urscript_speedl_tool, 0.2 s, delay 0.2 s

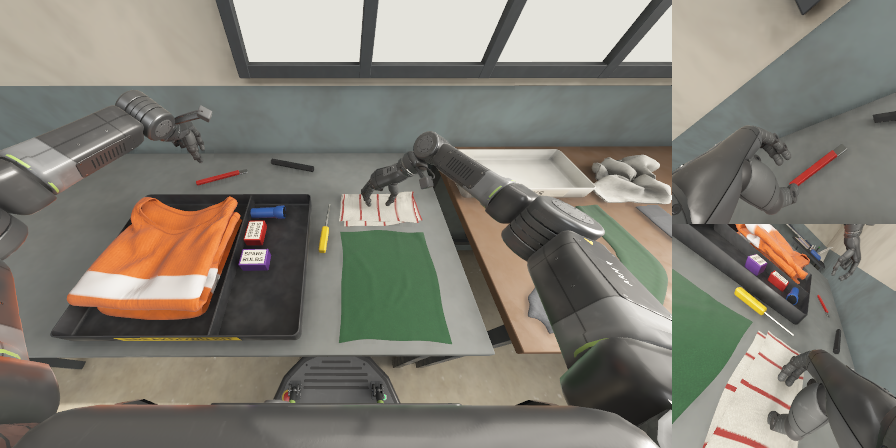R 138 536 490, 0 100 0, -99 0 10, 44, tips 15 18 124, 24 76 125, 6 77 125, -10 41 66, -21 39 60. L -409 409 572, -4 99 14, 33 14 -93, 34, tips 15 -22 124, 24 -71 125, 6 -71 125, -10 -41 66, -22 -39 59. Base. Head 0 50. Camera 560, 0 80 60, 100 0 0

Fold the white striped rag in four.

speedl(in_tool([0.000, -0.001, 0.007, 0.00, 0.00, 0.00]), a=5) # right
rq_move(138) # right
set_thumb([0.000, 0.000, 0.000]) # right
set_index([0.000, 0.000, 0.000]) # right
set_middle([0.000, 0.000, 0.000]) # right
set_ring([0.000, 0.000, 0.000]) # right
set_little([0.000, 0.000, 0.000]) # right
speedl(in_tool([0.000, 0.000, 0.000, 0.00, 0.00, 0.00]), a=5) # left
rq_move(164) # left
set_thumb([0.000, 0.000, 0.000]) # left
set_index([0.000, 0.000, 0.000]) # left
set_middle([0.000, 0.000, 0.000]) # left
set_ring([0.000, 0.000, 0.000]) # left
set_little([0.000, 0.000, 0.000]) # left
set_base([0.000, 0.000, 0.00])
set_head([0.00, 0.00])
